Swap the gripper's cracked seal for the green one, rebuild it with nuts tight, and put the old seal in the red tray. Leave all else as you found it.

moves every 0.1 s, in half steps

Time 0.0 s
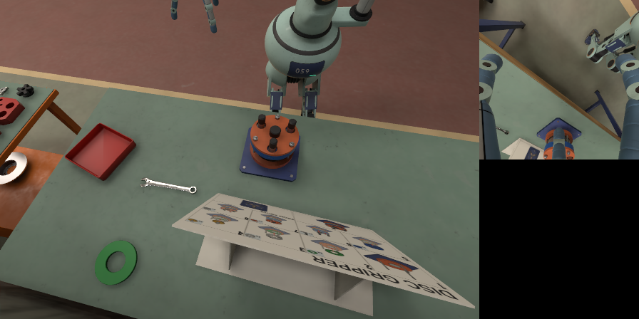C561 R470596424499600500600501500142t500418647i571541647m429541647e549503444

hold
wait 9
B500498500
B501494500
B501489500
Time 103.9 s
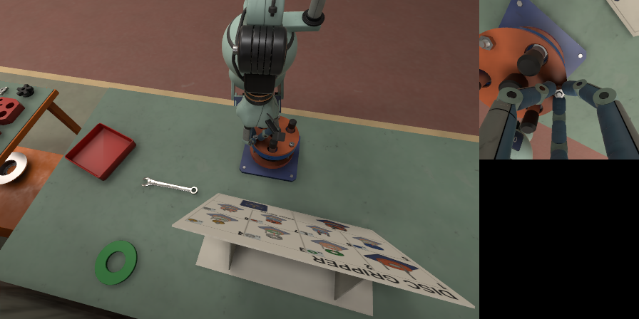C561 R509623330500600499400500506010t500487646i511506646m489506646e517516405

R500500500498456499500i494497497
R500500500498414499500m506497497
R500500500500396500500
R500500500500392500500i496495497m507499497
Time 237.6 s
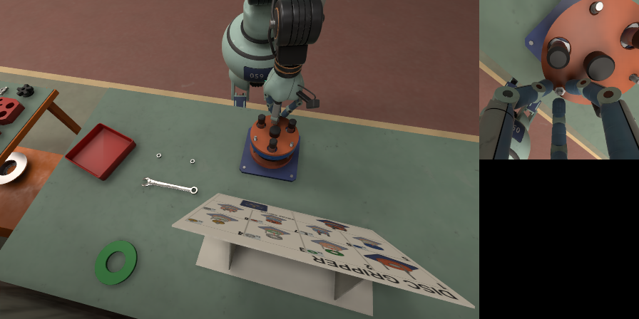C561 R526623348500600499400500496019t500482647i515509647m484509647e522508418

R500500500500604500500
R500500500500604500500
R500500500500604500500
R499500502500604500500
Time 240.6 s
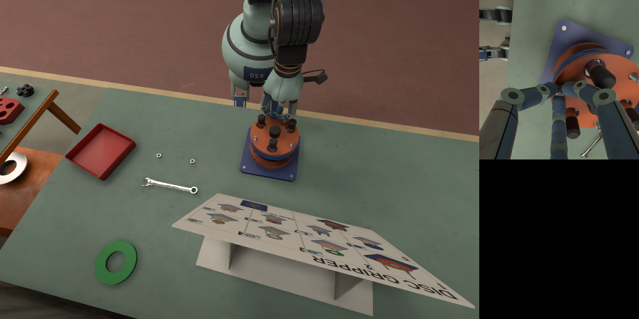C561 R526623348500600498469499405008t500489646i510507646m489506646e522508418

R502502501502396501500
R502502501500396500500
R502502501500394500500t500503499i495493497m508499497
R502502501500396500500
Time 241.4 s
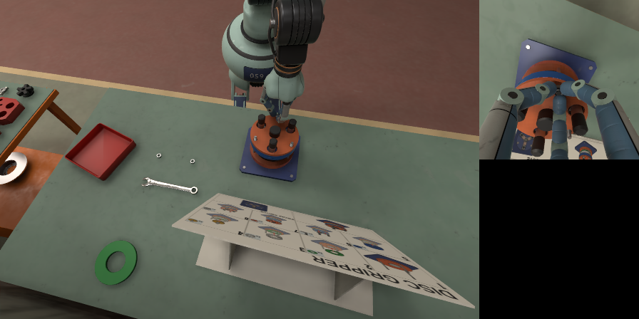C561 R526623347500600499595500469008t500488646i510505646m490507646e522508418

R499504502500396500500
R499504502500396500500
R501502503500396500500m506498497
R501504503500396500500
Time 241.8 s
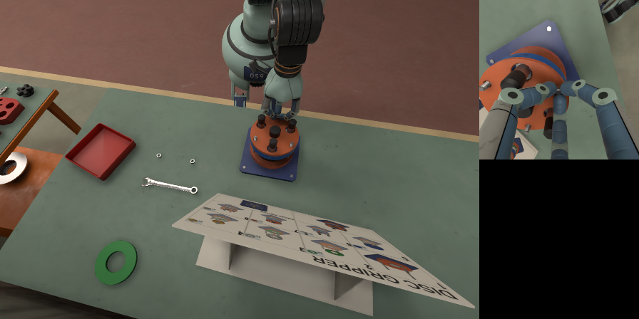C561 R526623347500600499589500545008t500487646i510505646m491507646e522508418

R499504502500396500500
R499504502502396501500i495498498m505498498
R500504500500396500500
R500504500500418500500t500502499i498499499m502499499
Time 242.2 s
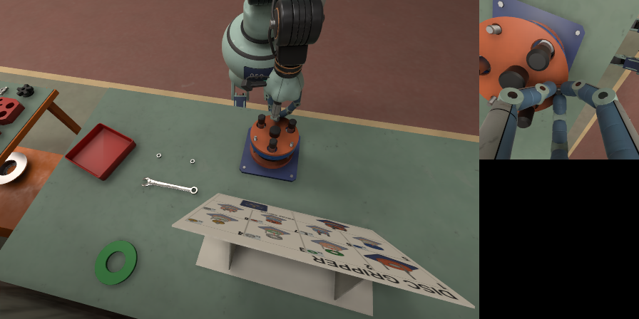C561 R526623348500600499541501591008t500487646i510505646m491506646e522508418

R499504502500460500500t500499500i500499500m501500500
Rt500498500i502500500m498501500
R500502500500500500500t500496500i503501500m497502500
hold
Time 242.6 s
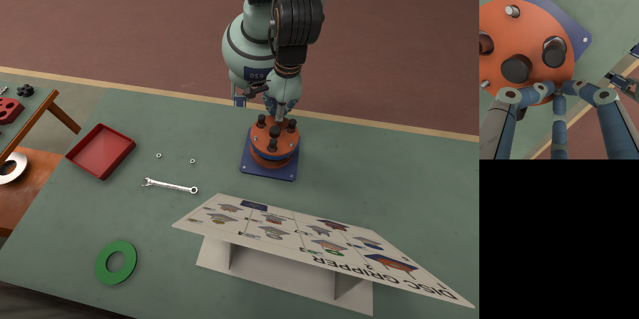C561 R526623348500600499514501599012t500484647i512506646m489507646e522508418

hold
Ri501501500m498501500
Ri501502500
Rm498501501
hold
Ri501501501
Rm499500500
hold
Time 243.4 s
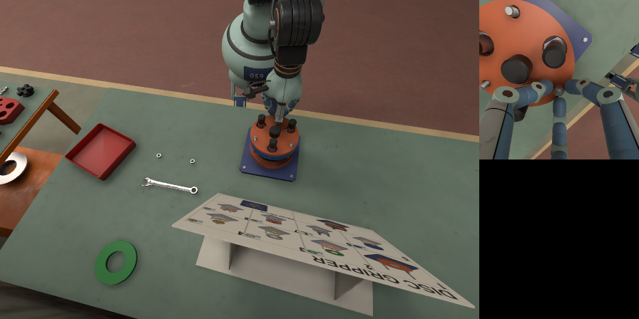C561 R526623348500600499514501599019t500482647i515508647m485509647e522508418

R500500500500524500500
R500498500500564500500
R500496500500594500500
R500498500500604500500
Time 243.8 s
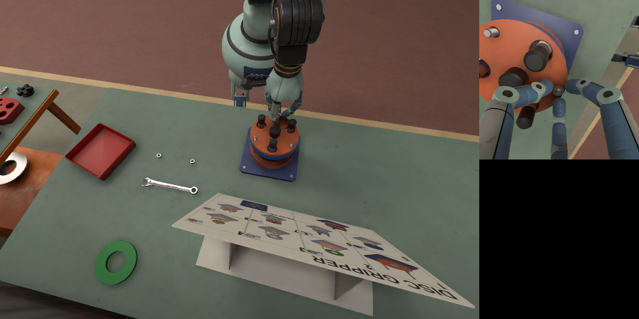C561 R526623348500600499544501590019t500482647i515509647m485509647e522508418

R500500500500604500500
R500500500500606500500
R500500500500604500500
R500500500500604500500
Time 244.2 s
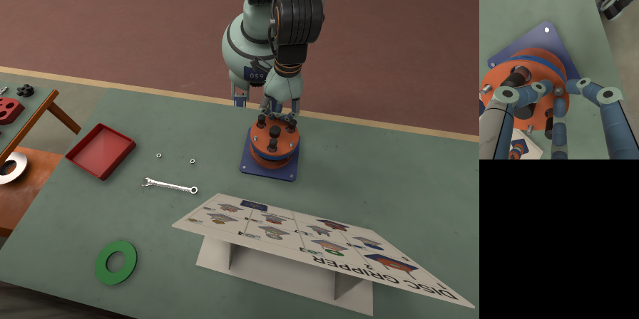C561 R526622348500600499598500522019t500482647i515509647m486509646e522508418

R501500498500604500500
R501500498502606501500
R500500500502604501500
R500500500500606500500
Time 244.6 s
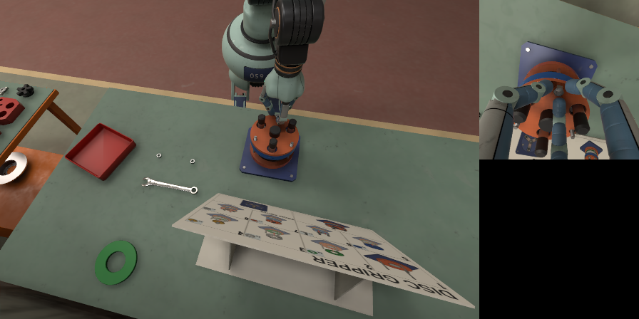C561 R526622348500600499589500455019t500482647i515509647m485509646e522508418

R500500500498604499500
R500500500500604500500
R500500500500604500500
R500500500500604500500
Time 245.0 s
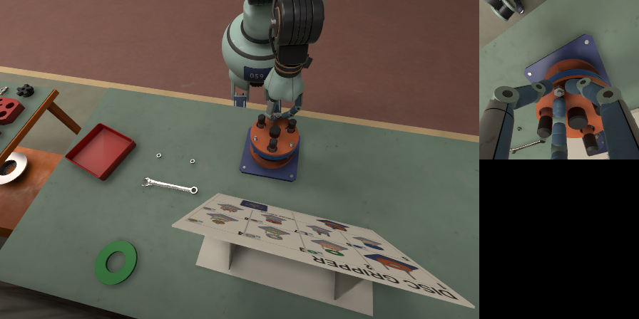C561 R526622348500600499521499402019t500482647i515509647m485509646e522508418

R500500500500604500500
R500500500500606500500
R498502499498580499500
R498504499500538500500
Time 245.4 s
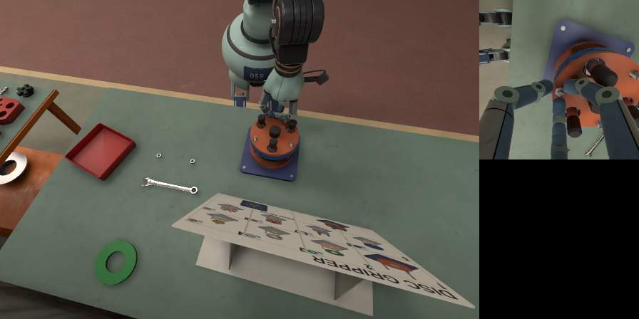C561 R526622348500600499452499412018t500482647i514507646m485509646e522508418

R500504500t500505500i496498500m504498500
hold
R500502500500500500500t500505500i499500500m504497500
R500502500t500505500i501501500m502499500
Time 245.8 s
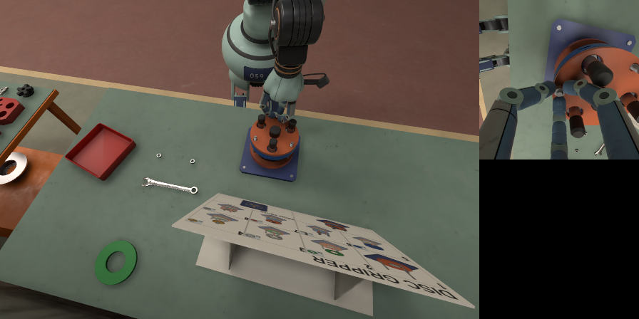C561 R526623348500600499448499415012t500487647i512507647m488507647e522508418

Rt500502499i496498498m503498499
Rt500504497i491495496m507496496
R501500498500476500500t500504497
R500500500500434500500t500503498i493496497m505497497
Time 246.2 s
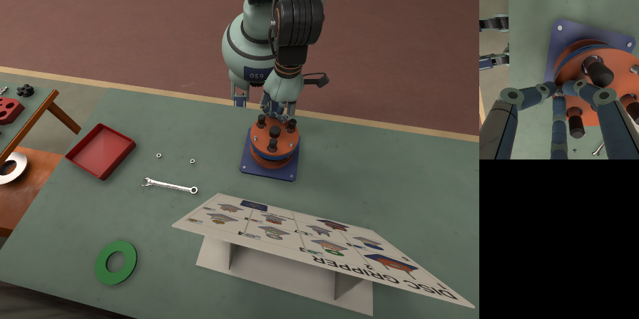C561 R526623348500600499454499411010t500488646i511507646m488507646e522508418

R500500500500406500500t500504498
R502500501500398500500i495496497m506498497
R502500501500396500500i495494497
R500502500500396500500m507499497
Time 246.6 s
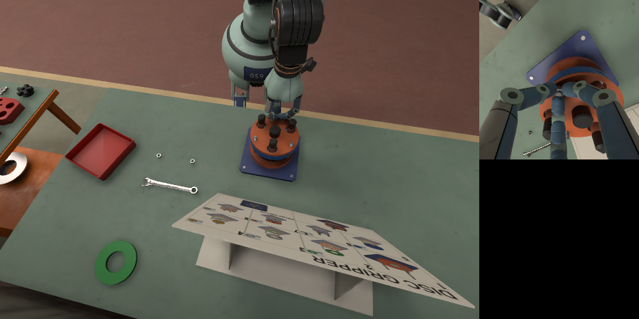C561 R526623348500600499526499403009t500488646i510507646m488506646e522508418

R500502500500396500500i496495497
R500500500500394500500
R500500500500394500500
R500502500500394500500
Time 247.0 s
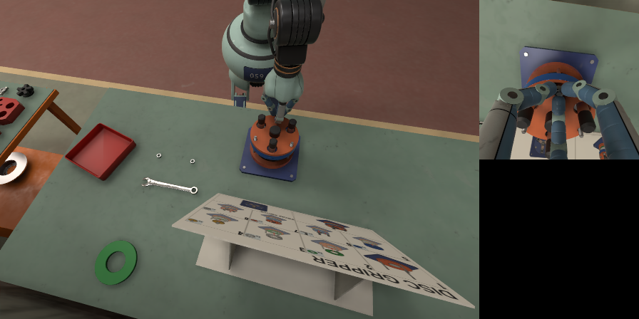C561 R526623348500600499587499450009t500488646i510506646m488506646e522508418

R502502501500394500500
R502500501500396500500
R502500501499396502500
R500502500499396502500i497496498m506500497
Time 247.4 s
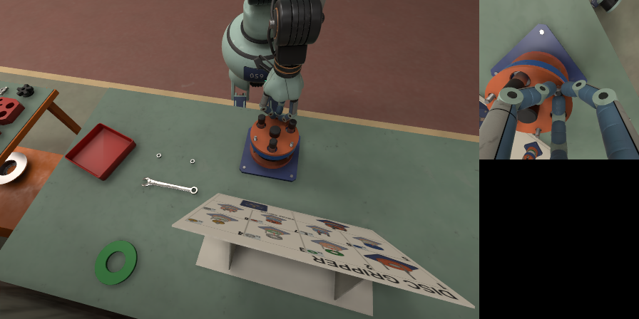C561 R526623348500600499596500527009t500487646i510506646m489506646e522508418

R500502500500396500500
R500502500502394501500
R502500501500394500500
R502500501500394500500t500505498m504498499
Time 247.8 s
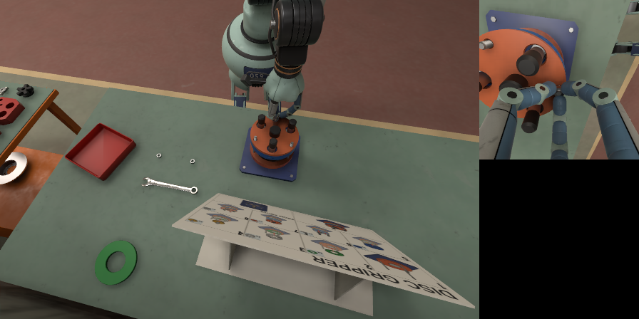C561 R526623348500600499549501587009t500487646i511505646m490507645e522508418

R499502502500418500500t500503499i498498499m502499500
R500502500500460500500t500501500i499500500m499500500
Rt500498500i502501500m498501500
Rt500497500i502501500m497502500
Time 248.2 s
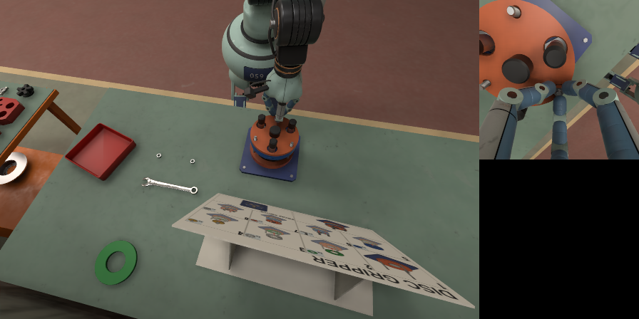C561 R526623348500600499514501599011t500486647i512506646m489507645e522508418

hold
Ri501501500m499500500
Ri502501500
Rt500499500i502502500m499500501
Rm498500501
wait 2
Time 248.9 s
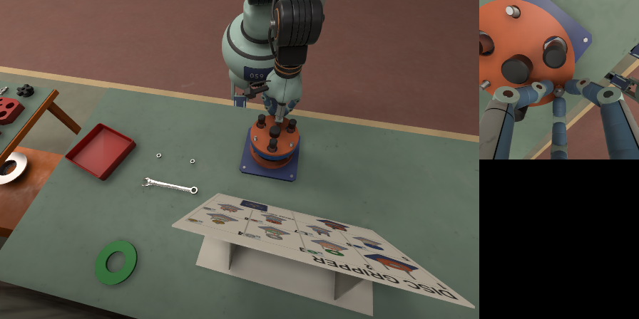C561 R526623348500600499514501599017t500483647i515508646m486508646e522508418

R500498500500544500500m499501500
R500496500500588500500
R500498500500602500500
R500500500500604500500
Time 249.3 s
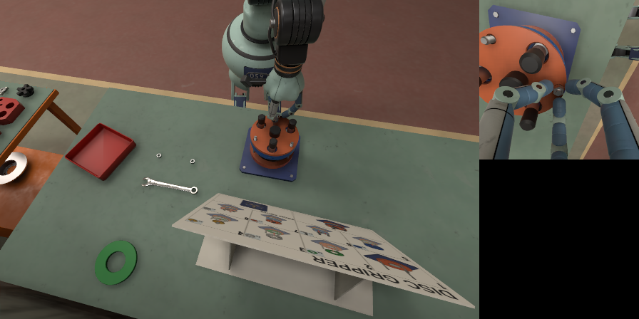C561 R526622348500600499561501579019t500483647i515509646m485509646e522508418

R500500500500606500500
R500500500500604500500
R500500500500604500500
R500500500500602500500
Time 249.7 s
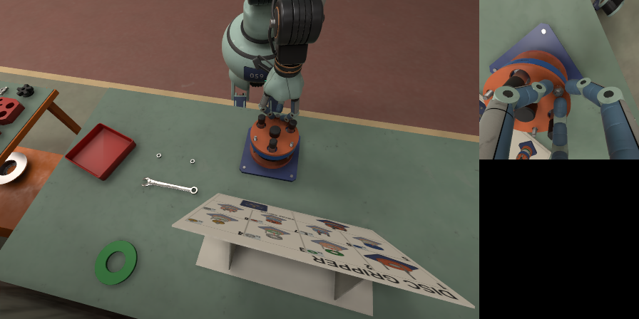C561 R526622348500600499599500513018t500483647i515509646m487509646e522508418

R501500498500604500500m498499501
R501500498500606500500m498500501
R500500500500606500500
R499500502500604500500
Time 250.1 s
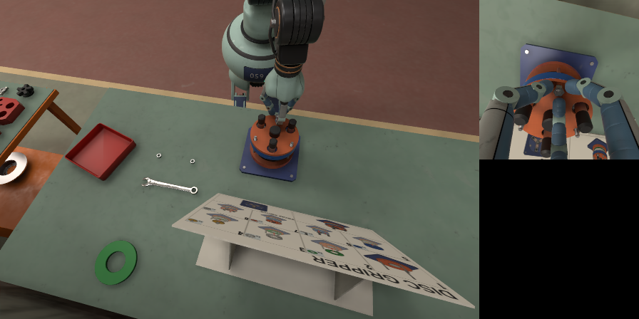C561 R526622348500600499579499439019t500483647i515509646m485509647e522508418

R500500500501604498500
R500500500501604498500
R500500500500604500500
R500500500500604500500
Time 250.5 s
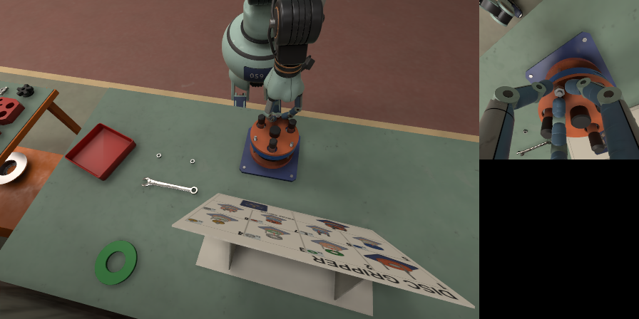C561 R526622348500600499513499401019t500483647i515509646m485509647e522508418

R500500500500604500500
R498500499500606500500
R498500499500604500500
R501502498500604500500i501502501
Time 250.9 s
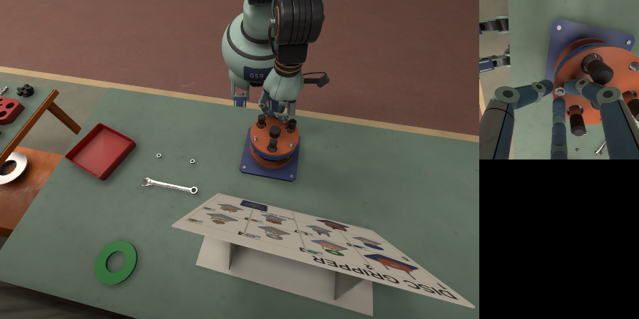C561 R526622348500600499439499420018t500483647i514508646m485509647e522508418

R502502501500604500500
R500500500500604500500
R500498500500604500500
R500500500500604500500
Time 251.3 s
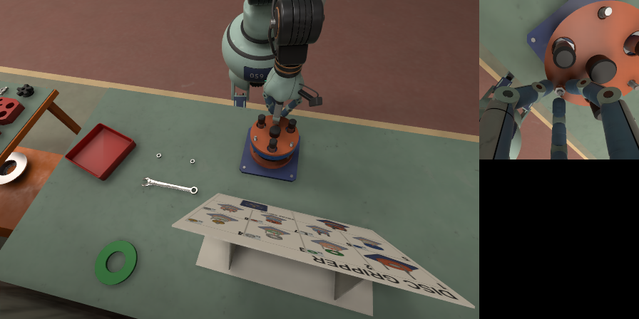C561 R526622348500600499401500486019t500483647i515509647m485509647e522508418

R500500500500604500500
R500500500500604500500
R500500500500604500500
R500500500500604500500
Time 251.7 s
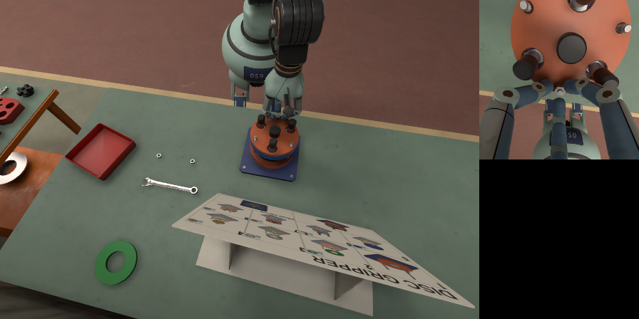C561 R526622348500600499420501561018t500483647i514507646m485509647e522508418

R498500499500604500500
R500500500500598500500
R500502500500560500500
R500504500t500505500i496497500m505497500
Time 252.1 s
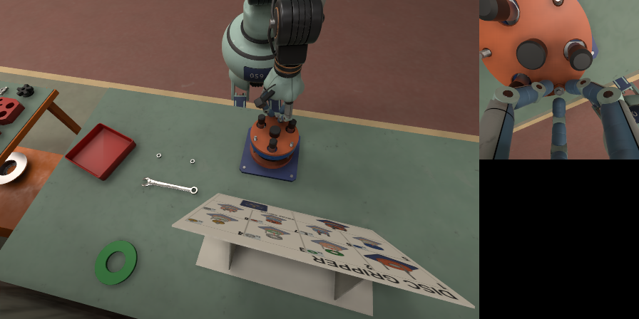C561 R526622348500600499473501596019t500483647i515509647m485509647e522508418

hold
Rt500505500i495497500m505497500
Rt500500499i499500500m505497500
Rt500504498i496498497m504498497
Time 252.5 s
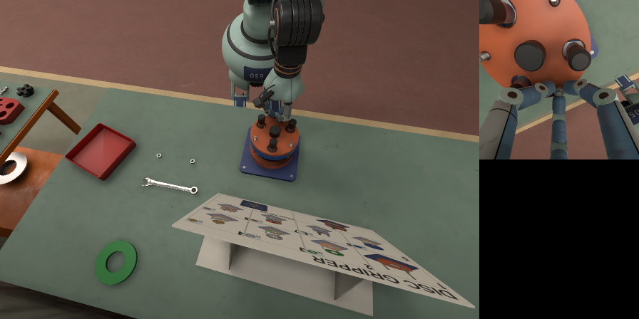C561 R526623348500600499474501597012t500485647i513507648m489506648e522508418

Rt500507497i492495495m508496495
R500500500500494500500
R500500500500458500500t500505498i494496497m505497497
R499500502500418500500
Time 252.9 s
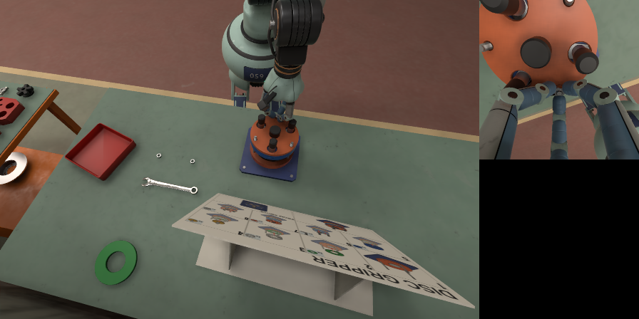C561 R526623348500600499454501589010t500487647i512507646m490506646e522508418

R499500502500400500500t500505498m505496497
R500500500500396500500t500506497i493496496m506496496
R500500500500394500500t500507497i492495496m507496496
R500500500500396500500
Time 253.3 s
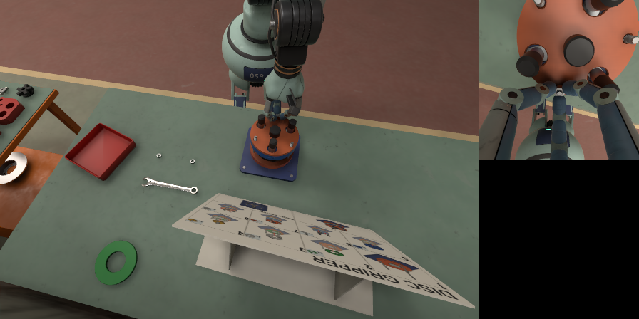C561 R526623348500600499405500530010t500487646i512507646m490506646e522508418

R500500500500398500500
R500500500500396500500m507495496
R500500500500396500500
R500498500500394500500
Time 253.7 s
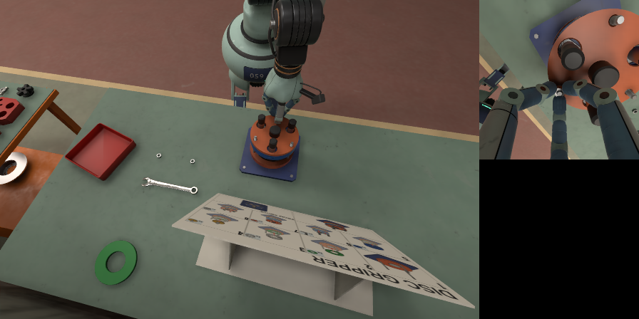C561 R526623348500600499411499454009t500488646i512507646m490506646e522508418

R502498501500396500500
R502500501500396500500
R502500501500396500500
R500500500500396500500
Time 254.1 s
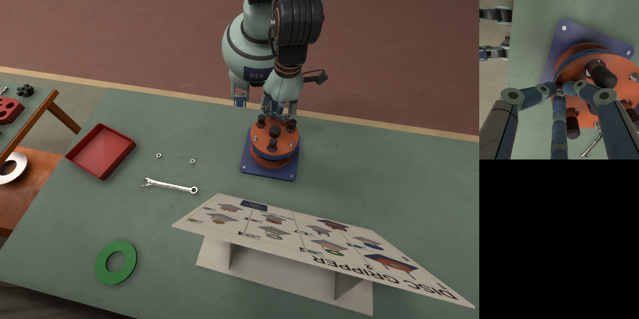C561 R526623348500600499469499405009t500488646i511507646m489506646e522508418

R502500501500396500500
R502500501502396501500
R502500501502396501500
R502500501500396500500
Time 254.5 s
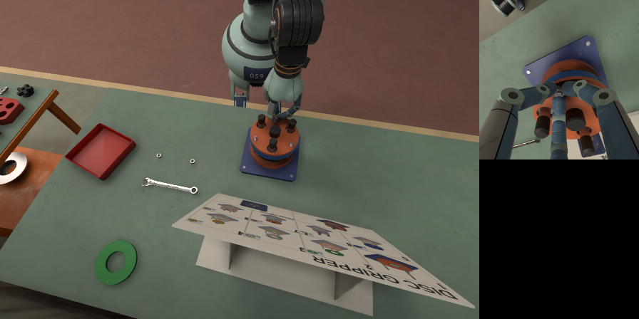C561 R526623348500600499545499411009t500488646i511506646m489506646e522508418

R502498501500396500500
R500498500500396500500
R500500500500396500500
R501498503500396500500
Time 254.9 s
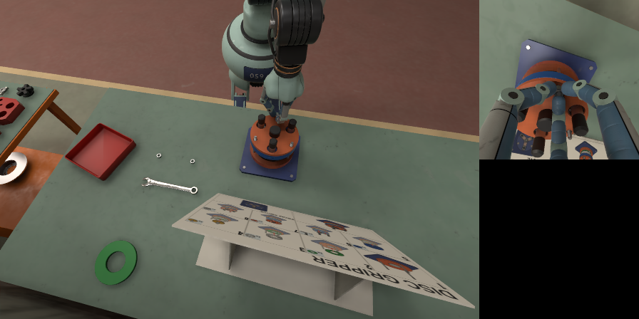C561 R526623347500600499595499469009t500487647i511506646m489506646e522508418

R501498503500396500500
R502498501502394501500
R500498500502394501500
R500500500500396500500
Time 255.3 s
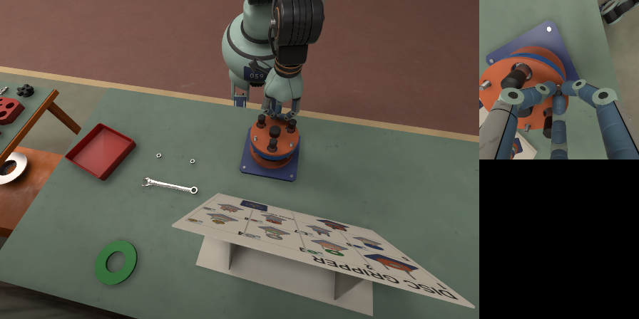C561 R526622348500600499593500537009t500487647i511505646m489506646e522508418

R500500500498398499500
R500498500500396500500
R499498502500396500500
R500500500500404500500
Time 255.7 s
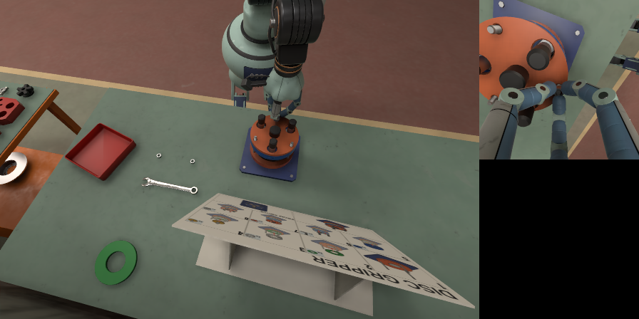C561 R526622348500600499532501595009t500487647i511505646m489506646e522508418

R500496500500438500500
R500492500
R500490500
R500492500
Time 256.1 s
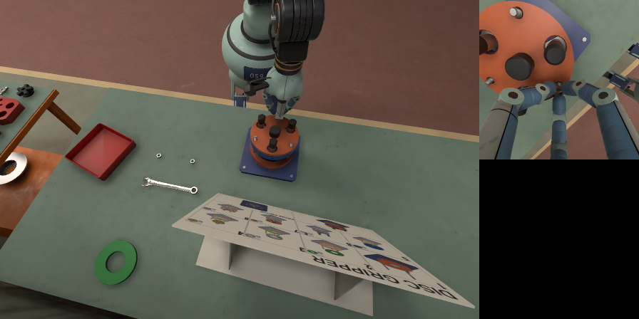C561 R526620348500600499514501599009t500487647i511505646m489506646e522508419

R500492500500500500500
R500492500
Rt500507496i493497497m507494496
R500498500
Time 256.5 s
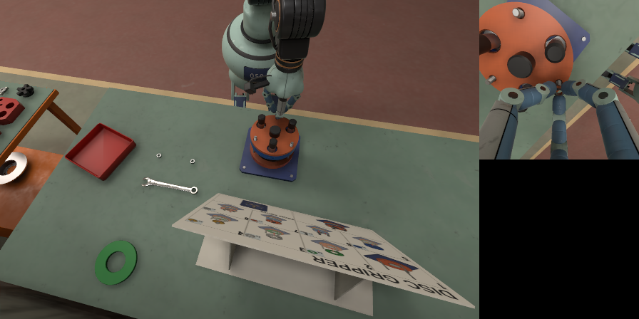C561 R526619348500600499514501599009t500488646i511506646m489506646e522507420

hold
hold
R494476498
R482454492500506500500
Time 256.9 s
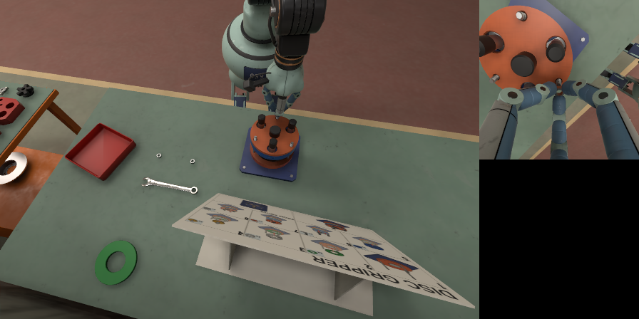C561 R525616347500600499515501599009t500488646i511506647m489506646e522507421

R456458480500532500500
R431478465500558500500
R408492454500576500500
R397498448500586500500
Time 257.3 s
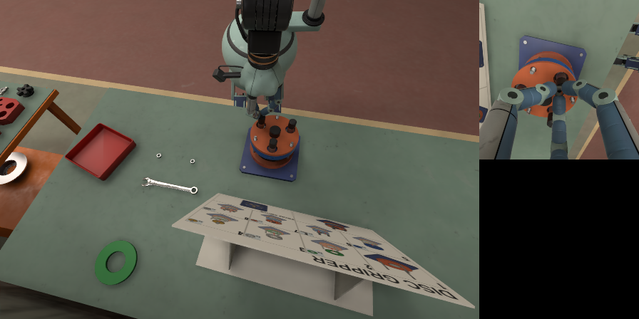C561 R508611339500600499557501582009t500488646i511506647m489506646e518508418

R394500449500588500500t500506497i492497496
R395506447500590500500
R398526451501590503500
R409550456501590503500
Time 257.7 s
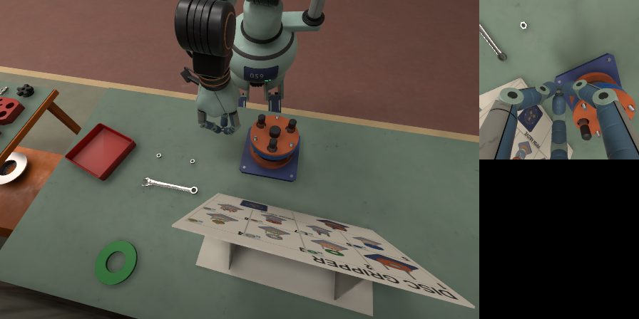C561 R486615329501600500596500528009t500488646i511506646m489506646e510516407

R436578469499588502500
R464600482497586501500
R487606494499580502500
R498598499499570502500
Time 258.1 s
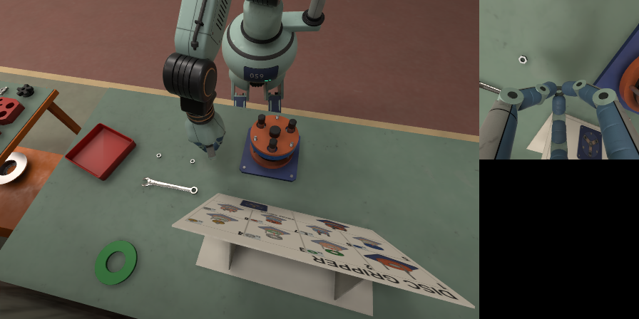C561 R479635325500600500594500467009t500488646i511506646m489506646e503526396

R502582501499546502500
R502566501497520501500
R502550501498506499500
R499536502t500504498i494497497m505496497
